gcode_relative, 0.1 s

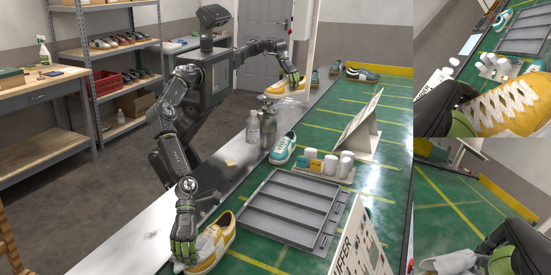R 447 -775 66, 25 -24 -94, 41 -85 33, 0, tips 12 40 124, 22 51 126, 6 54 127, -12 47 122, -28 49 109. L 331 299 310, 1 0 -100, -87 50 0, 74, tips 14 0 124, 21 -89 126, 4 -88 125, -12 -89 122, -27 -89 109. Base. Camera 896 -1392 837, -48 76 -43, 85 53 -1

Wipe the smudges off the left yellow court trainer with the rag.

T1 G91 G1 X0.4 Y7.0 Z1.3
T2 G91 G1 X0.0 Y0.0 Z0.0 A0.0 B0.0 C0.0 S58.9
